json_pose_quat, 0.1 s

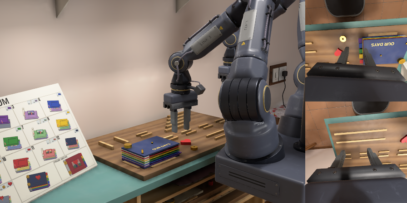R 398 -208 159, 0 0 -100, -1 100 0, 63. L 368 113 108, 0 1 -100, 15 99 1, 41. Base. Camera -524 1078 519, 71 -67 -24, -69 -73 -2
{"right": {"position": [0.398, -0.208, 0.159], "rotation": [0.002, 0.005, -1.000, -0.002], "gripper": 0.063}, "left": {"position": [0.368, 0.113, 0.108], "rotation": [0.001, 0.073, 0.997, 0.003], "gripper": 0.041}, "base": [0.000, 0.000, 0.000]}

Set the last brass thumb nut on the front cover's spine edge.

{"left": {"position": [0.353, 0.072, 0.092], "rotation": [-0.001, 0.010, 1.000, -0.001]}}
